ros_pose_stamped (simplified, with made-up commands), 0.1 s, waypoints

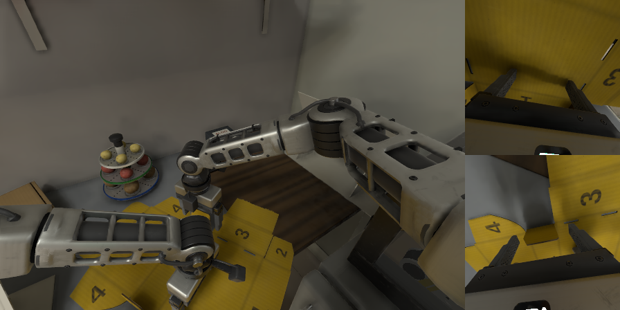R 489 -115 54, 1 0 -100, -80 -60 -1, 100. L 344 -49 16, 9 7 -99, -61 80 0, 100. Base. Head -25 36. Camera 118 -36 538, 73 -34 -59, -42 -91 0
right_pose: {position: {x: 0.4894, y: -0.1149, z: 0.0543}, orientation: {x: -0.895, y: 0.447, z: -0.003, w: 0.002}}
right_gripper: {position: 0.0998}
left_pose: {position: {x: 0.3436, y: -0.0486, z: 0.0158}, orientation: {x: -0.319, y: 0.946, z: 0.018, w: 0.056}}
left_gripper: {position: 0.0997}
base: {forward: 0.0000, left: 0.0000, turn_left: 0.000}
head: {pan: -0.438, tilt: 0.628}

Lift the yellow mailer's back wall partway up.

right_pose: {position: {x: 0.4867, y: -0.1172, z: 0.0501}, orientation: {x: -0.892, y: 0.451, z: -0.001, w: 0.000}}
left_pose: {position: {x: 0.3436, y: -0.0484, z: 0.0008}, orientation: {x: -0.318, y: 0.946, z: 0.011, w: 0.058}}
base: {forward: 0.0001, left: 0.0000, turn_left: -0.001}
head: {pan: -0.422, tilt: 0.616}
